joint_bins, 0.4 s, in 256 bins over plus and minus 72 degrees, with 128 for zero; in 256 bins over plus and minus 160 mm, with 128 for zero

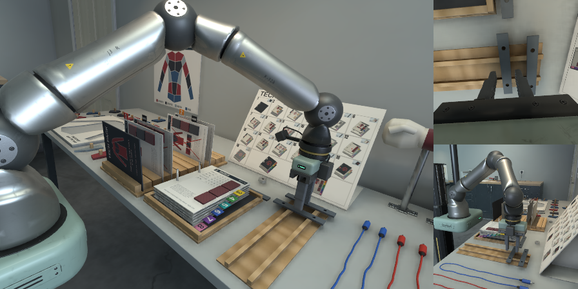R joints 3 52 -48 84 41 62 29, 542 -322 48, 0 -1 -100, 100 2 0, 33. Torso joints 503. Camera 12 -493 349, 71 62 -33, 68 -73 8

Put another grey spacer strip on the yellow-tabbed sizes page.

129 130 130 128 129 125 127 77 128
